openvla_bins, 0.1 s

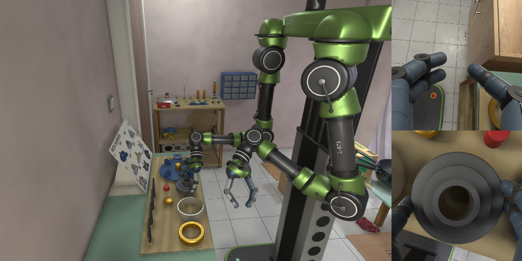R -46 275 1184, -36 91 19, -48 -36 80, 100, tips 0 -59 146, 12 58 147, -12 58 147. L 162 252 801, 6 95 -31, -100 3 -9, 26, tips 0 22 145, 12 -21 146, -12 -21 146. Base. Camera 784, 0 -91 -40

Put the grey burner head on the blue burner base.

122 116 139 128 136 132 172 128 128 128 128 128 128 128 128 128 128 128 128 128 128 128 53 128 128 128 128 128 128 128 128 128 128 128 128
